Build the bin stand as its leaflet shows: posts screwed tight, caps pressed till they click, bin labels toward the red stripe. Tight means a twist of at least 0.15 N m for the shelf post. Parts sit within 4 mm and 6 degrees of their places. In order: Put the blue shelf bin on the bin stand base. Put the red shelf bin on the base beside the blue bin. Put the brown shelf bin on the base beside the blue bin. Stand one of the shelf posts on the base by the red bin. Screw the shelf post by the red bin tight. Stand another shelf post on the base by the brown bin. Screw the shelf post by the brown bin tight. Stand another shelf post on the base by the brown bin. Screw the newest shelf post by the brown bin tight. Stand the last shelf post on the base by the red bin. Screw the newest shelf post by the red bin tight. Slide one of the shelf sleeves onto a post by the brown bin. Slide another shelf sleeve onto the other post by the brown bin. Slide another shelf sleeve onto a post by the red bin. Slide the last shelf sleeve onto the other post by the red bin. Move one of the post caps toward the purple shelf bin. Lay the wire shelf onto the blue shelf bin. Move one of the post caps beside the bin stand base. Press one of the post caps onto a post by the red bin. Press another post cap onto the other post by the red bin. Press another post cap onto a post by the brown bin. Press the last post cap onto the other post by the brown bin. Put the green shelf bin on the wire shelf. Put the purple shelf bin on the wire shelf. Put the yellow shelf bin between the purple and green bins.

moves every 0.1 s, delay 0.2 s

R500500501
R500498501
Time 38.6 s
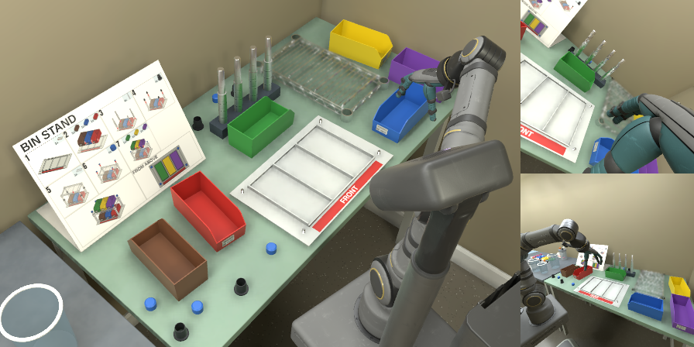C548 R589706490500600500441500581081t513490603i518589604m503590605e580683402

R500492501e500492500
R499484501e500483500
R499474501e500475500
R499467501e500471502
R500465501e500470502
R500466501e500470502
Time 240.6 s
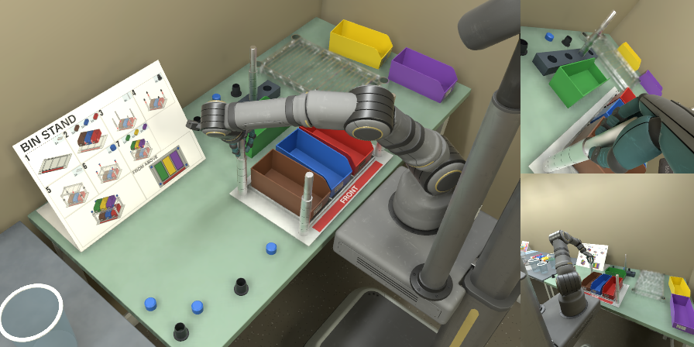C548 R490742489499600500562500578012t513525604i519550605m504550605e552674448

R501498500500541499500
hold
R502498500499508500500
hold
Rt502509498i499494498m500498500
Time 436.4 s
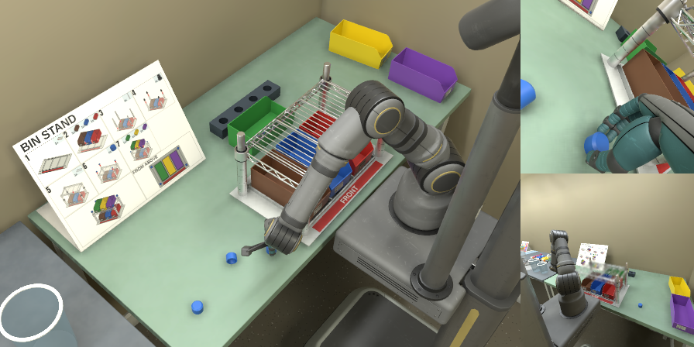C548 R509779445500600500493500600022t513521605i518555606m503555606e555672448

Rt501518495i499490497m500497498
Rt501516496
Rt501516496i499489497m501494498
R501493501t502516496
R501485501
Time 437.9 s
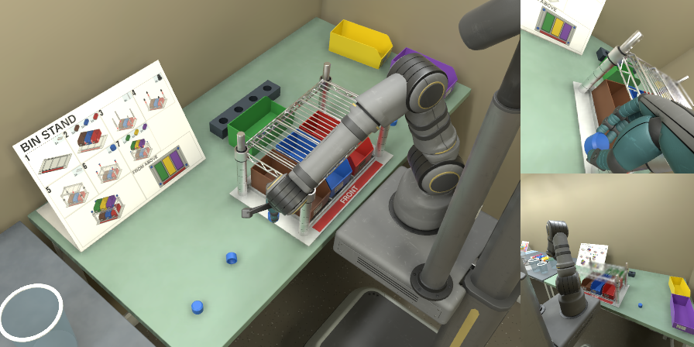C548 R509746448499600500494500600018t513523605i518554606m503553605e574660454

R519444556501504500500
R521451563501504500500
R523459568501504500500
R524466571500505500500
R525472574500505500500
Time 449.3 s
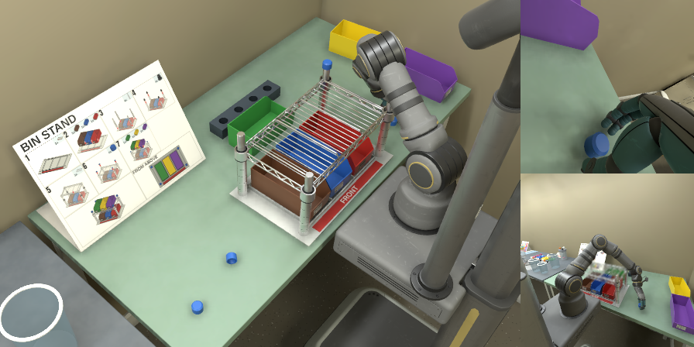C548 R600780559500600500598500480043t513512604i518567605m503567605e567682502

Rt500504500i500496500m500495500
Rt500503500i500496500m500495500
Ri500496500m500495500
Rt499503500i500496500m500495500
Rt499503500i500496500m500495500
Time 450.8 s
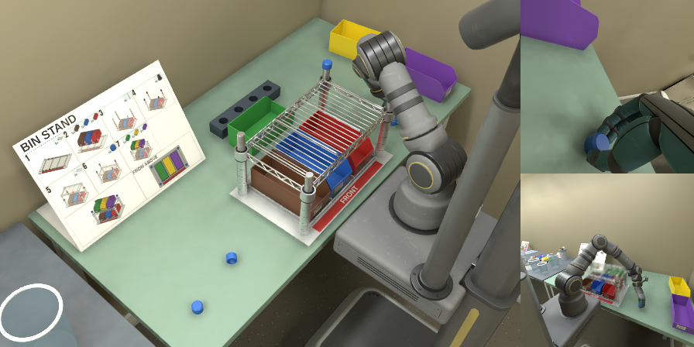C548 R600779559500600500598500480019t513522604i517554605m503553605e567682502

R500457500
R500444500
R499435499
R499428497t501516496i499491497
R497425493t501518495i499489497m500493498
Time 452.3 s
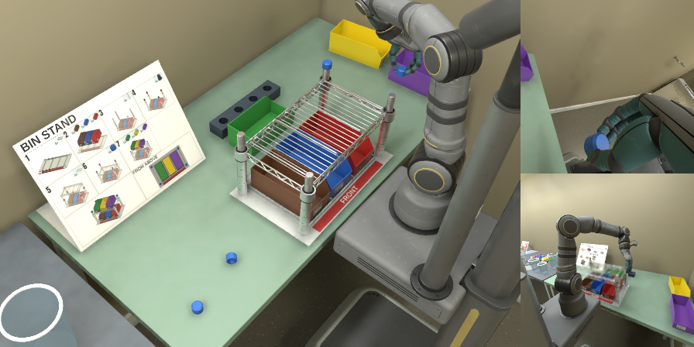C548 R590717537500600501598501480018t513522604i517554605m503553605e591657469

R489517477
R494517488
Rt501516495i500490497m501493498
R499506499t501513496i500492497m501494498
hold
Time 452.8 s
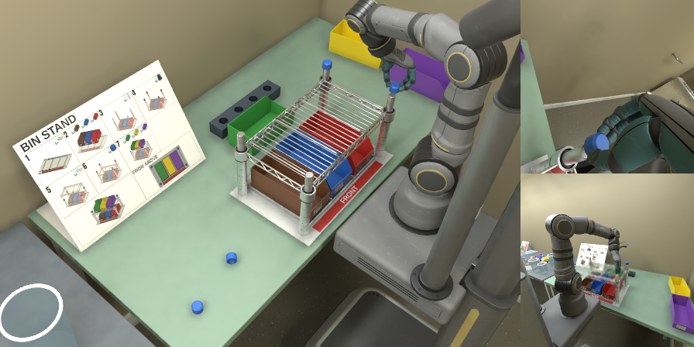C548 R585721525500600501598500481019t513522604i517554605m503553605e600656463

hold
Ri499493498
hold
R499500501
R499502501
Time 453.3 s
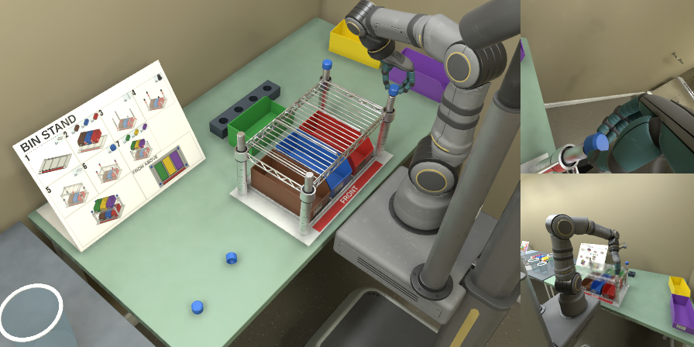C548 R585721525500600500598500481019t513522604i518554605m504553606e600656463

R499503501
R499504501
R500504501
R500504501
R500504501
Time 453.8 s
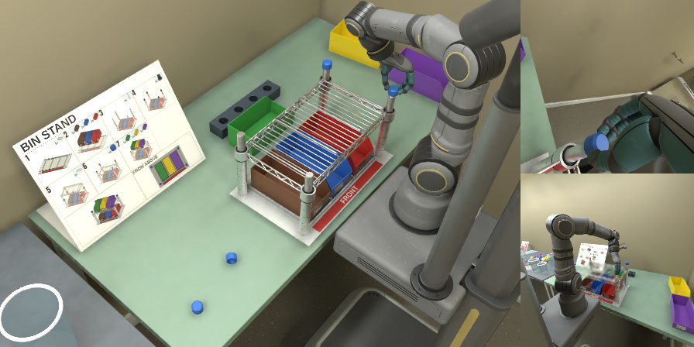C548 R585722525500600500598500481019t513522604i518554605m504553606e600656463

R500504501
R499504501
R500504501
R500504501
R500505501
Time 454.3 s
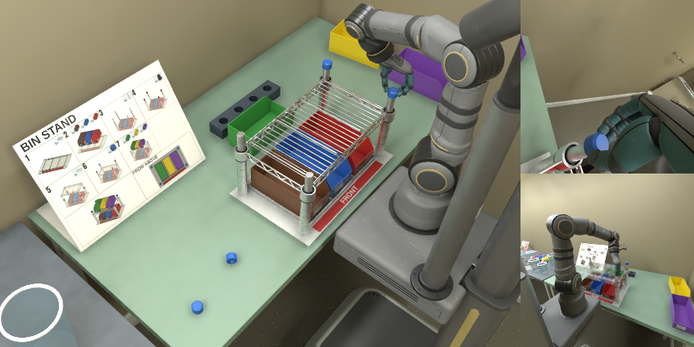C548 R585724525500600500598500481019t513522604i518554605m504553606e599656464

R500505501
R499505501
hold
R500502500
hold
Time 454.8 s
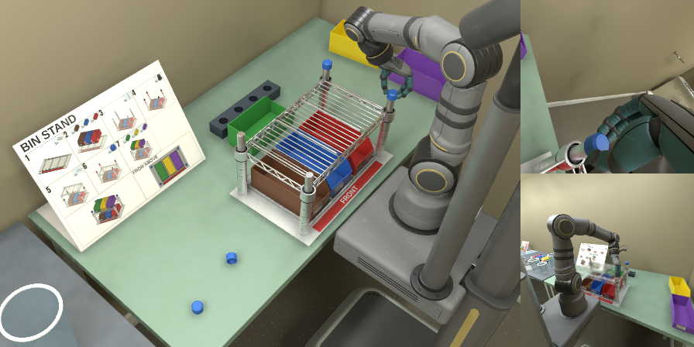C548 R585726525500600500598500481019t513522604i518554605m504553606e598656464

hold
R500500501
hold
hold
hold
hold
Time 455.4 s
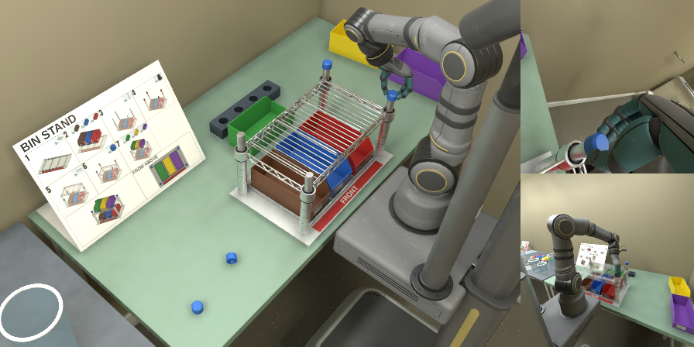C548 R585726525500600500598500481019t513522604i518554605m504553606e598656464

R499501501
hold
hold
hold
R500501501t501519494i500488496m500492497
R500503501t501521494
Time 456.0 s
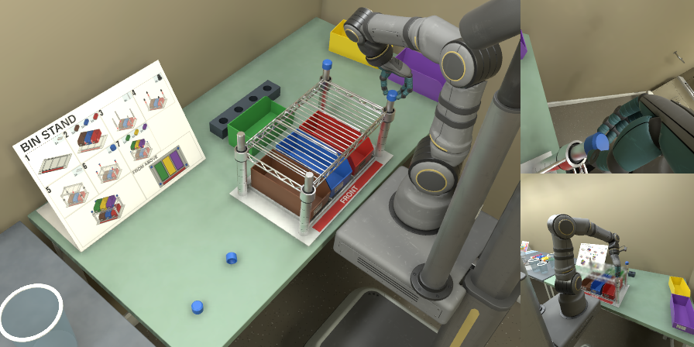C548 R585726525500600500598500481019t513522604i518554605m504553606e598656464

R500506501t501521493
R500508500t502522492i499487495m501491496
R500511500t502525491i498485495m501490496
R499512500t502528489i498484494
R499512501t502529488i499483494m500490496
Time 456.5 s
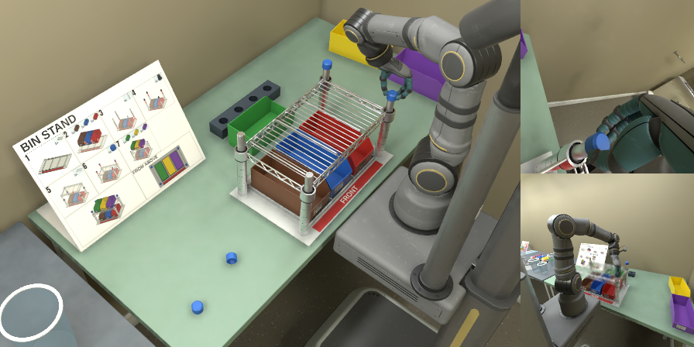C548 R585727525500600500598500481018t513522604i519553605m503553605e598656464

Rt503529488i499483493
hold
hold
hold
hold
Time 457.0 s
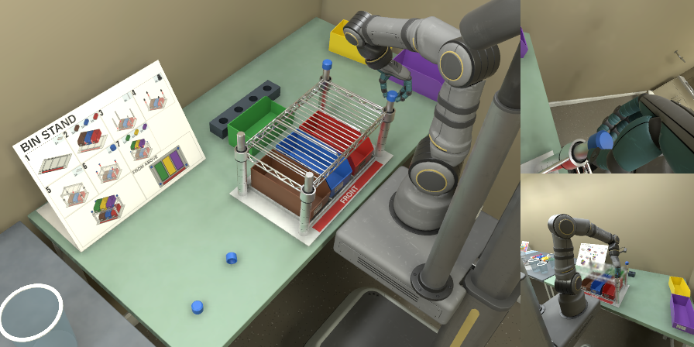C548 R585728525500600501598500481017t514523604i517553604m502552605e597656465

R499503501t501515495i500491497m501495498
R499500501t499500500i501500500m500499500
R499499501t500499500i500501500m500501500
R499499501t500499500i500502500m500502500
R499499501t500499500i499502500m500502500
Rt500498500i499502500m500503500
Rt500492500i500509500m500511500
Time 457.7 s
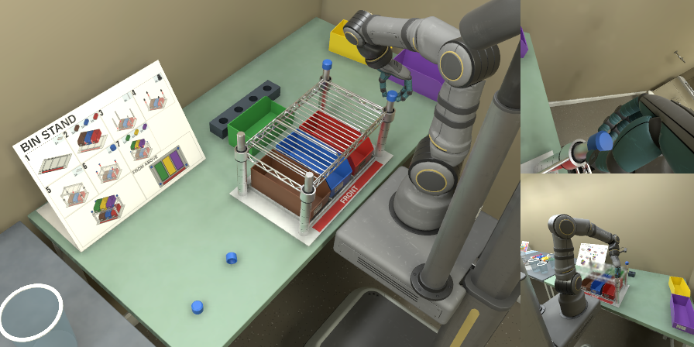C548 R585728525500600500598500481022t514521604i517556605m502554605e597656464

Rt499491500i501513500m500515500
Rt499493500i501509500m501510500
Ri501503500
R500498501t499500500m501499500
R500490500t500501500
R500480499501500500500
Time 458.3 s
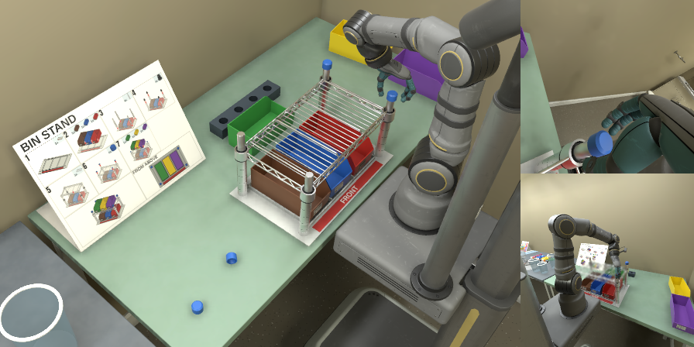C548 R585728525500600500598500481043t513512604i517567605m503567605e597656464

R496465496501496500500
R490455491501489500500
R479454481500478500500
R468461472500468501500
R461472465500461501500
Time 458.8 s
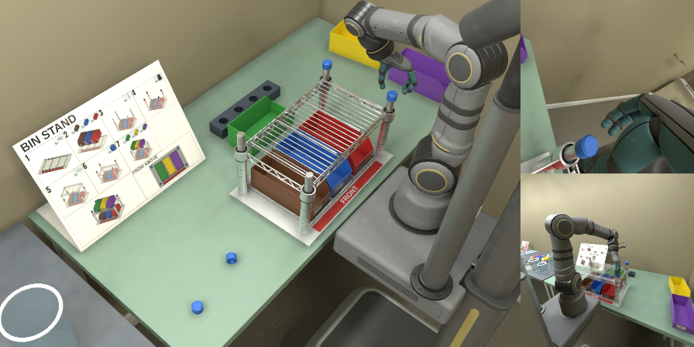C548 R584719524499600501599501485041t513513604i518566605m503566605e601656462

R457482462501458501500
R456490461501457501500
R456495462500457501500
R456498462500456502500
R456500462499456502500
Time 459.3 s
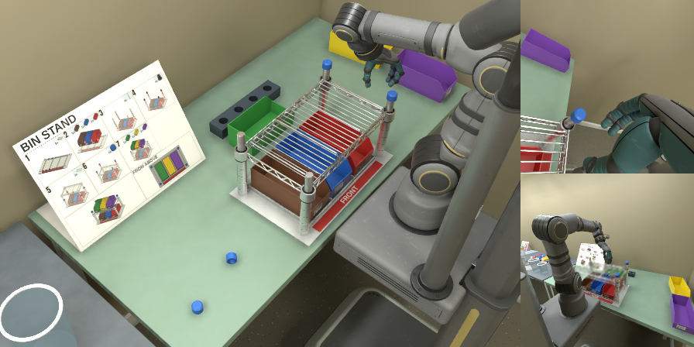C548 R570708512498600502594502533041t513513604i518566605m503566605e613658458

R456501461499456502500
R456503461499456502500
R456504462499456502500
R456505462499456502500
R456505462498456501500e499499511
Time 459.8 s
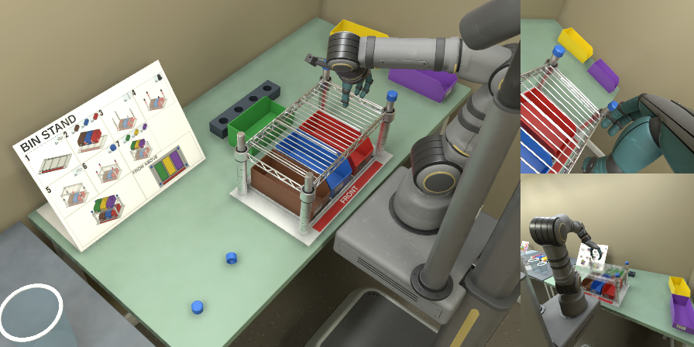C548 R552708496496600500560503580040t513513604i518566605m503566605e618659459

R456506462498456501500
R455508462498456501500
R455510462498456502500
R455512462498456502500
R455513462498456501500
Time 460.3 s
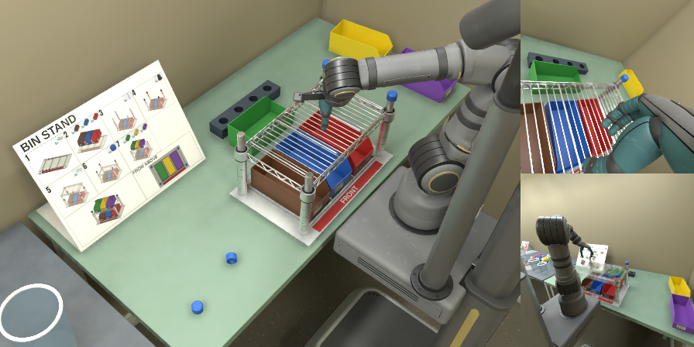C548 R535710481496600496505505600040t513513604i518566605m503566605e617659462

R455515463498456501500
R455517463497456501500
R455520463497456501500
R455523463497456501500
R454528463498456500500
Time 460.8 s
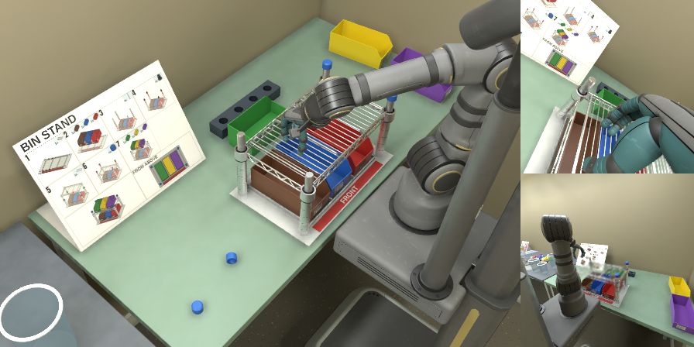C548 R518715466499600492448507585041t513513604i518566605m503566605e611657463

R454533463498456500500
R454540463498457500500
R455547463497457500500
R458556466497460500500
R462563471498464501500
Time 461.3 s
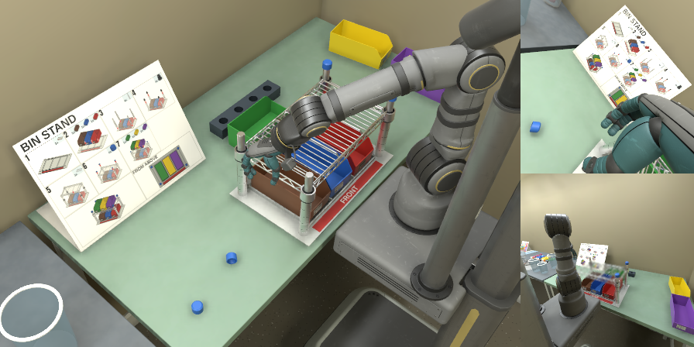C548 R501727450506599491409510541041t513513604i518566605m503566605e597655461

R468567478498472501500
R475567485499479501500
R484562492499486501500
R490554496499491501500
R495544499
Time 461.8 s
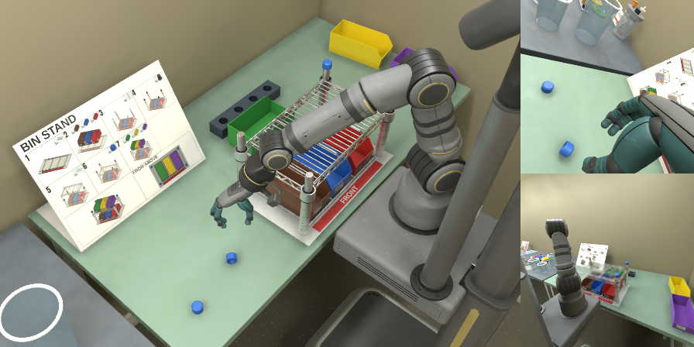C548 R487750438512599493401511496040t513513604i518566605m503566605e574660454

R497534500
R499522501
hold
hold
hold
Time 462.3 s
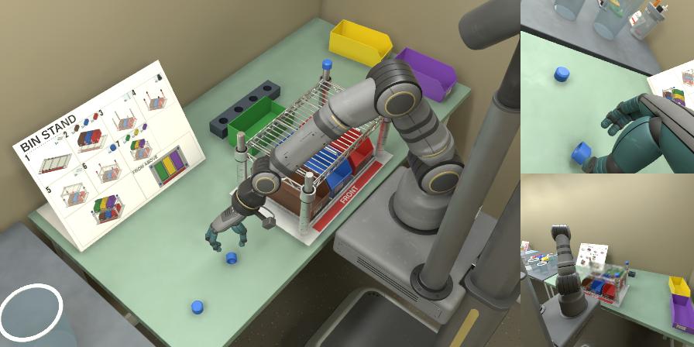C548 R484767436512599493401511488040t513513604i518566605m503566605e562666455

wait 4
R501499501
hold
hold
hold
R501507501500497500500
R501515501500495500500
R501522501500495500500
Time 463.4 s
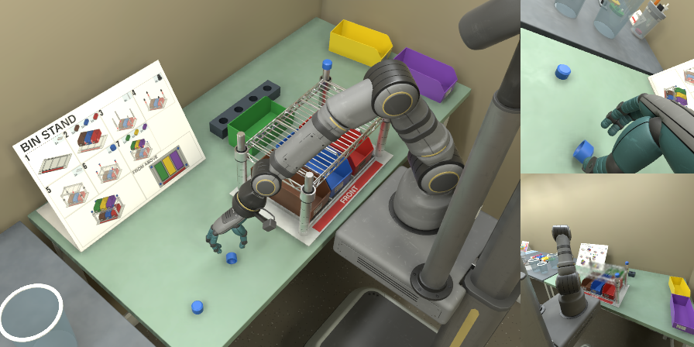C548 R485768437512599493401511488040t513513604i518566605m503566605e562666455

R500524501
R500522501
R500518501
R501514500
R500510501
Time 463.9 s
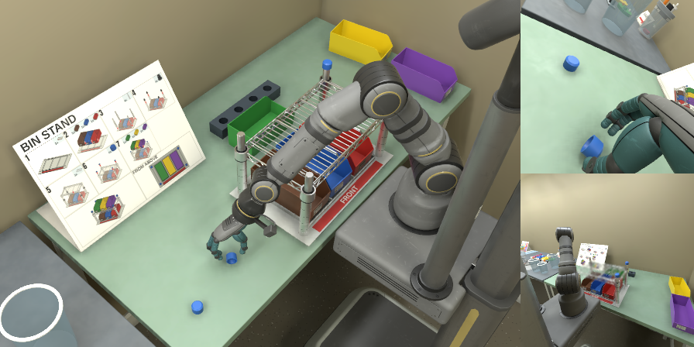C548 R485775437512599494402511483040t513513604i518566605m503566605e557669458

hold
R500502501
hold
hold
hold
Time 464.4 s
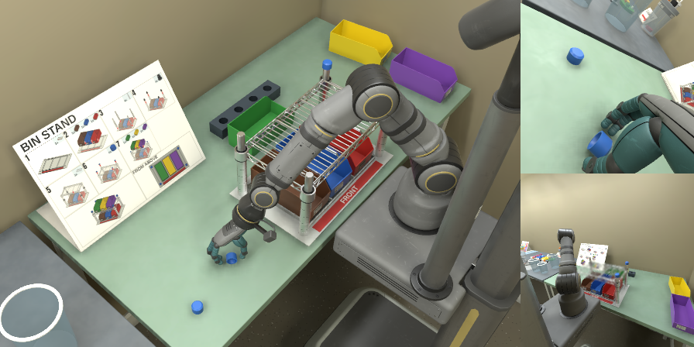C548 R485779437512599494402511483040t513513604i518566605m503566605e555671459

Rt500502500i500498500m500498500
Rt500505500i500496500m500495500
hold
Ri500496500m500496500
Rt500503500i500496500m500496500
Rt500503500m500496500
Rt500503500i500497500m500496500
Rt500503500i500497500m500496500
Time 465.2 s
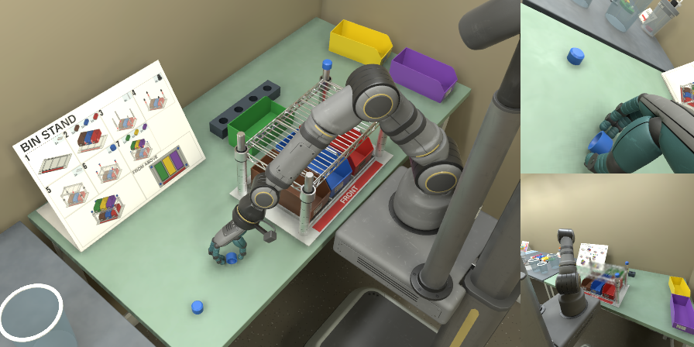C548 R485779436512599494402511483030t513518604i518561605m503561605e555671458

Rt500503500i500497500m500496500
Rt500504500i500497500m500496500
Rt500499500i500497500m500501500
Rt499500500i500501500m501500500
Rt500505499i500499500m501498499
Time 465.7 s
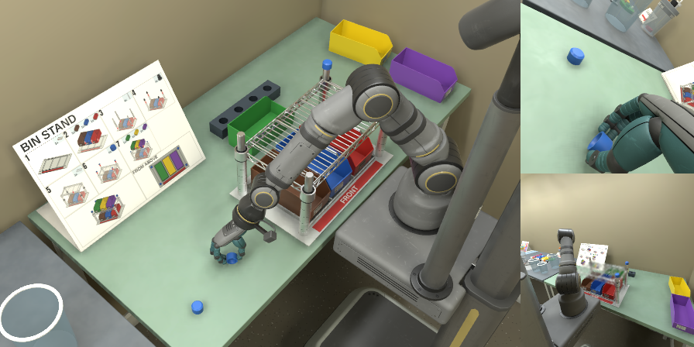C548 R485779436512599494402511483023t513521604i518557605m503556605e555671458

Rt500510498i500497499m500496499
Rt501512498i500494499m500496499
R500498501499500500500m500496499
R501496501499501500500t501510498i500494499m500495499
R501494501500503500500
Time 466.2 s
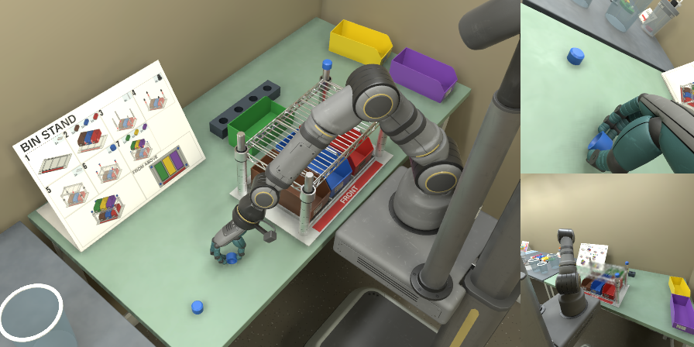C548 R485779436512599494402511483021t513522604i518557605m503556605e555671458

R501493501502507500500
R501494500506511501500
R501495499511514501500
R500496498516515501500
R499496498520515501500
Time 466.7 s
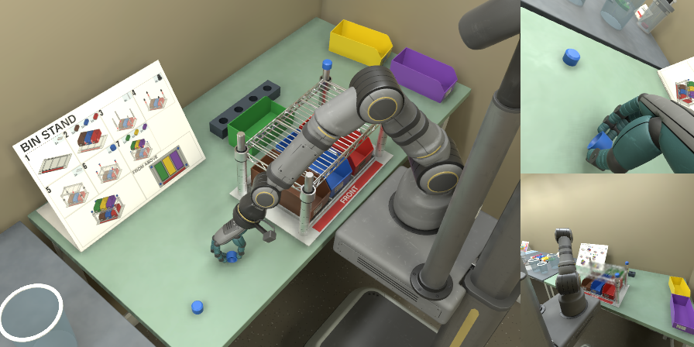C548 R485778437512599494401511489021t513522605i518556605m503555606e556670454

R498495498524515500500
R497494497527514500500
R497495496530513499500
R497496495533511498500
R497499494536510496500e513564451
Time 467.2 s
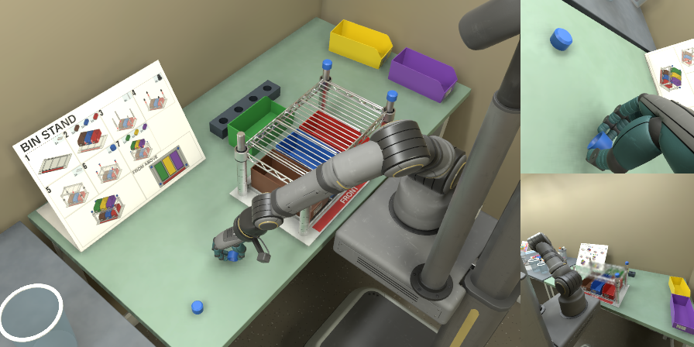C548 R485778437514598516401512512021t514522605i518556605m503555606e564677423

R498502495538509494500e501561467
R498504496541508493500e492561479
R498506497541506492500e487563487
R499507498534504493500
R500509499524502494500
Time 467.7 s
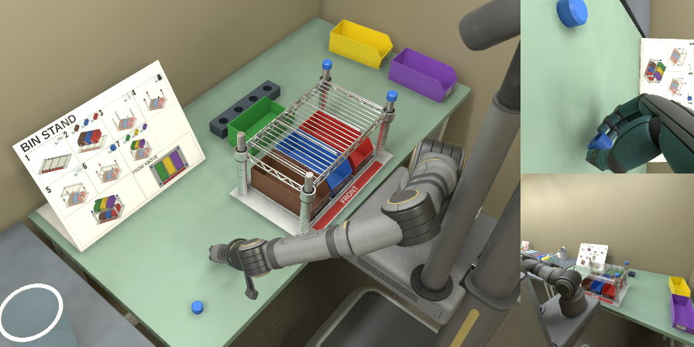C548 R485777436525579556405509530021t514522605i518556605m503555606e568700404

R500508500514501496500
R500507501
R500505501
Rt499510497i499494498m501495498
hold
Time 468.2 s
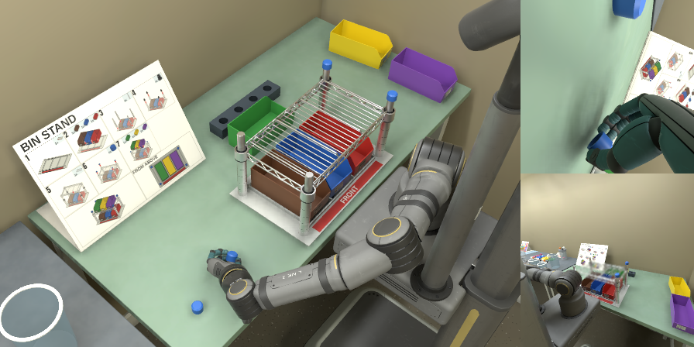C548 R484779436532555577407505535021t514522605i518556605m503555606e564716402

hold
hold
Rt500508498i500496499m500497499
Rt500503500i500499500m500499500
Rt500499500i500501500m500501500
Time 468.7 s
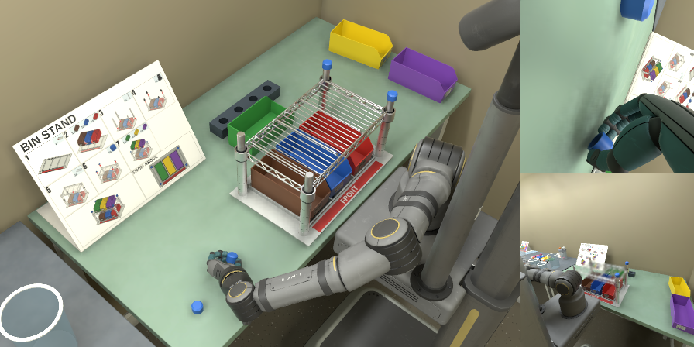C548 R484780436532554578407505535021t513522604i517556605m504555605e564717402

Rt500499500i500502500m500501500
Rt500498500i500502500m500502500
Rt500498500i500503500m500503500
Rt500495500i500506500m500507500
Rt500492500i500508501m500509500
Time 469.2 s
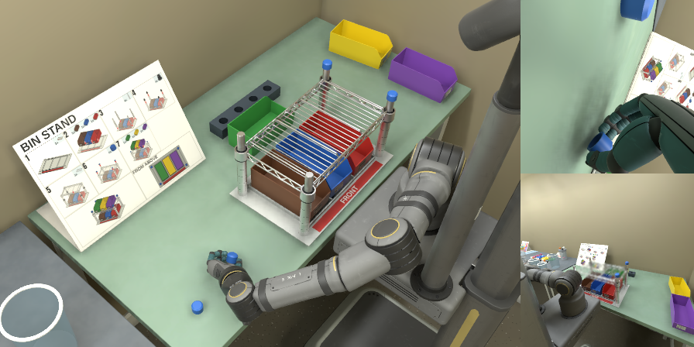C548 R484780436532554578407505535025t512520605i517557605m504557606e564717403

hold
Rt500496500i500504500
hold
hold
hold
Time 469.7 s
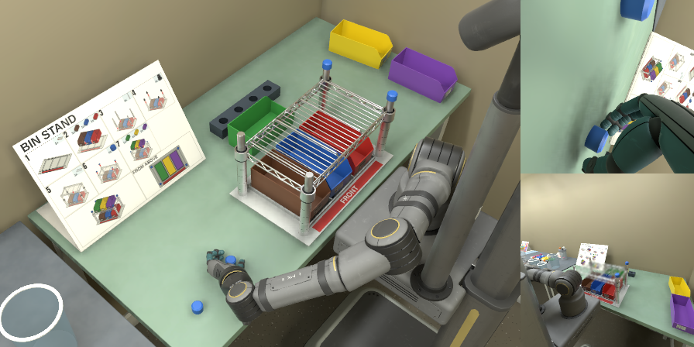C548 R484780436532554578407505535041t512512605i517566605m504566606e564717403

hold
R500499502
hold
hold
R500499501
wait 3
Re496491504
Re491486507
Re489481510
R500493501e490479510
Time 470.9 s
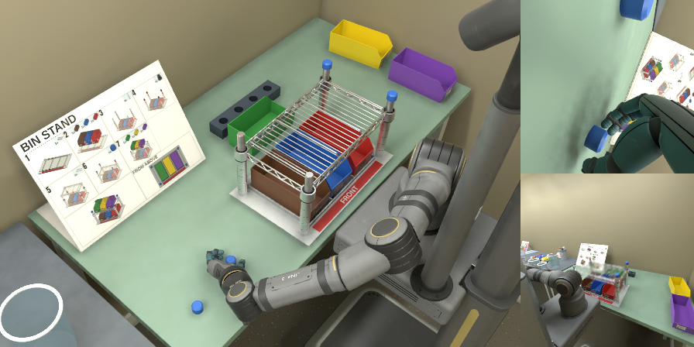C548 R484780436532554578407505535042t512512605i517566605m504566606e564716403

R500485501498500501500e495476508
R500477501493497503500
R501472502486494506500
R502473502479491508500
R503476502473489509500
